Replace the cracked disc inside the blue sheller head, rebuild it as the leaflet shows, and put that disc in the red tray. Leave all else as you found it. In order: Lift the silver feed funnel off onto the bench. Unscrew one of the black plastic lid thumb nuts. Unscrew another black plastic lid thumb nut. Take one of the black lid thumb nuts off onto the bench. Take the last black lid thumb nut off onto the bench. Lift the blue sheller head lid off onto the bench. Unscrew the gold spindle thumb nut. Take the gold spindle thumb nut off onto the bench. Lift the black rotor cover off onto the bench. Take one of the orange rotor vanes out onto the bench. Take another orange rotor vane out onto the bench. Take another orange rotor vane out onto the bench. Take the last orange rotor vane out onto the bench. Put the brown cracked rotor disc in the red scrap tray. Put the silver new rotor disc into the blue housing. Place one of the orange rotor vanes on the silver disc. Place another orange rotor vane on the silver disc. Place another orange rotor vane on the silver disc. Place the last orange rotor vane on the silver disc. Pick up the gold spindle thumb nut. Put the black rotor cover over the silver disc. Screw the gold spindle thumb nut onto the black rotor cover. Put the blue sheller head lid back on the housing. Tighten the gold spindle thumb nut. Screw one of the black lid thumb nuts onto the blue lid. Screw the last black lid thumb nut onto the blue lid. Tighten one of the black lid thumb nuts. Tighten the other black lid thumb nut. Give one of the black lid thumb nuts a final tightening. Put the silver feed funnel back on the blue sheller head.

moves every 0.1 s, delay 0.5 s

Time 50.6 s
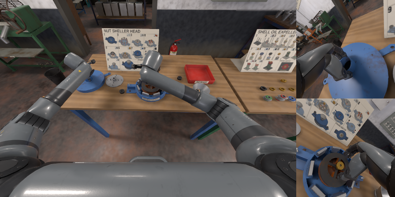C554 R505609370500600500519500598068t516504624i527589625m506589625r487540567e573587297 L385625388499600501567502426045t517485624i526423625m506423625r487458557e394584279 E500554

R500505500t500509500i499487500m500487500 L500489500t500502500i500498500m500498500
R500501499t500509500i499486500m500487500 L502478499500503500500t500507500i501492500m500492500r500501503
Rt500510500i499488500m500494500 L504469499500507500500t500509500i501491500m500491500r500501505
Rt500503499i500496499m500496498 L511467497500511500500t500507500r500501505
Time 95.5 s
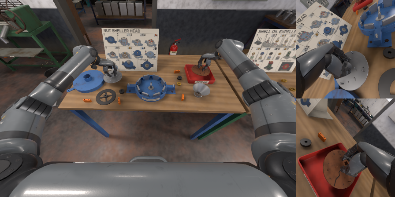C554 R601616406499600501463499593017t517528623i525562625m506561625r486543556e595564296 L432620391499600501426500433017t516473623i525439625m506440624r486458556e397575288 E500554

R499504499 L507489496
R498513499 L517481493
R499521499 L530476489
R501523499 L539475486500499500500
R500519498 L545477484e501497503
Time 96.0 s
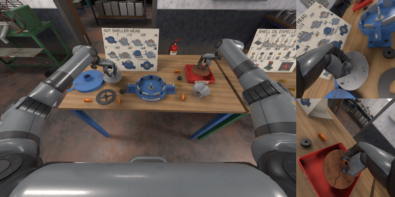C554 R601616406499600500463499593017t517528623i525562625m506561625r486543556e595564296 L432620391499600501426500433017t516473623i525439625m506440624r486458556e397575288 E500554

R499510498 L547480483500499500500e504498505
R500502498 L548483483500499500500e508500507
L548486484500499500500e511502509
L550490484e513504509
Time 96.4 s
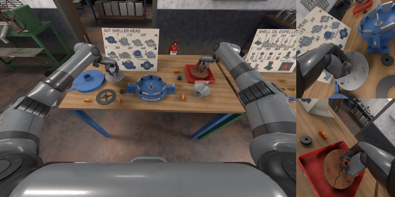C554 R601622406499600500463499593017t517528623i525562625m506561625r486543556e592566298 L439614388499600501426500433017t516473623i525439625m506440624r486458556e396574288 E500554

L550493484500499500500e516505510
L550495484e518505511
L549499484500499500500e520506511
L549503485e522507510
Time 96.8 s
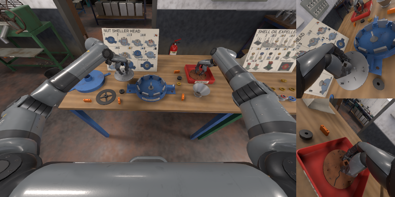C554 R601628407499600501463499593017t517528623i525561625m506561624r486543556e589568300 L460607383499600501427500431017t516473623i525439625m506440624r486458556e398574290 E500554

L545506486
L534507489501499500500
L523507492
L511503496
